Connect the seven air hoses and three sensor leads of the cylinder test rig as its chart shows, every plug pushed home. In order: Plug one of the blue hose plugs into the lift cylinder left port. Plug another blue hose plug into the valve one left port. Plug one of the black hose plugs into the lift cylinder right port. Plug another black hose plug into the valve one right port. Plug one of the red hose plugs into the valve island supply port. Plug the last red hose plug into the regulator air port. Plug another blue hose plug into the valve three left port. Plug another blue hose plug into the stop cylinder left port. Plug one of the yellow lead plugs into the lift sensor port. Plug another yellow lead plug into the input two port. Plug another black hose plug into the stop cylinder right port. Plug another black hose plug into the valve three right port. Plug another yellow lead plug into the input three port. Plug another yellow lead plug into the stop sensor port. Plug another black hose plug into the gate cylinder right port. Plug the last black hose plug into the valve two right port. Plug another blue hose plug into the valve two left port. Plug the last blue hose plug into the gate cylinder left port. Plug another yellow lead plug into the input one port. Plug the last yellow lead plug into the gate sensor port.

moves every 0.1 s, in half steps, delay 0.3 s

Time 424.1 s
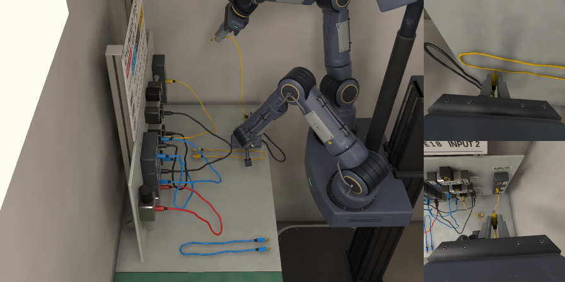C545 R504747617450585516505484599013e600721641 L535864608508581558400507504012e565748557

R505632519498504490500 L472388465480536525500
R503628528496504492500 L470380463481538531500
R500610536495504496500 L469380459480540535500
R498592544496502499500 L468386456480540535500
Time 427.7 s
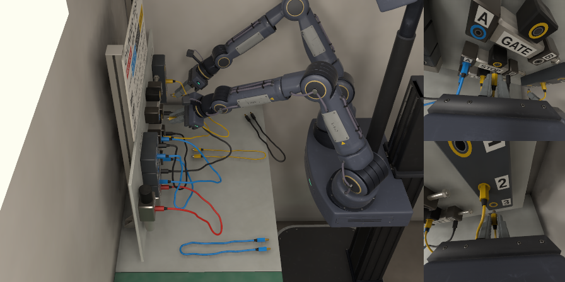C545 R466822634427567487499519598013e572737653 L466802579426561528499458591012e576731541

R498492499500498500500 L499492502
R496488502 L496490502
R493490502 L494494501501500498500
R491494498 L494496498
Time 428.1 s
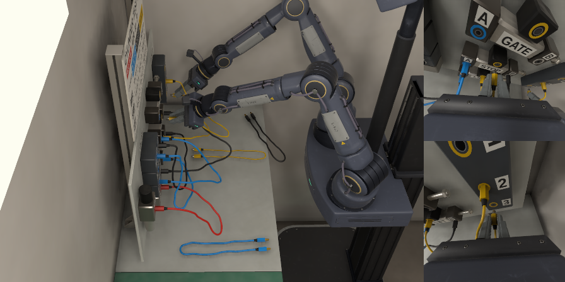C545 R466822634427567487499519598013e572737653 L466802579426562527499458591012e577731541

R490498497 L491496498
R491498498 L491498498
R491496498 L491498498
R491496498 L493498497
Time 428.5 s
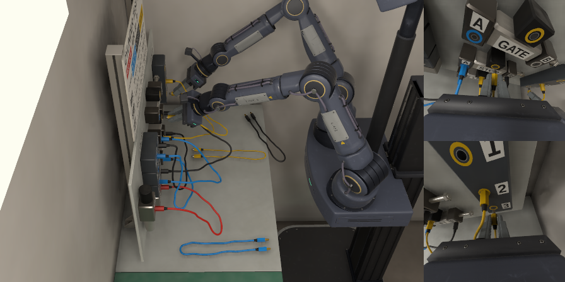C545 R465821635427567486499519598013e572738654 L465801579427562528498458591012e576732541

R491496498 L493498497
R490498497 L491498498
R487498497500500500500 L490498497
R486498499 L487498497500498500500
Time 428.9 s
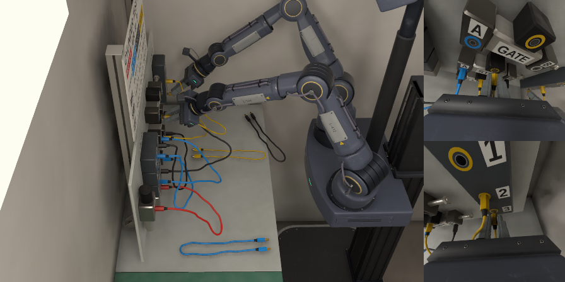C545 R463821635427567486499519598013e571739654 L462801579427563528499458591012e574733541

R484498497 L486498499
R481498498 L484498497
R478498498 L481498498
R476498498 L477498497
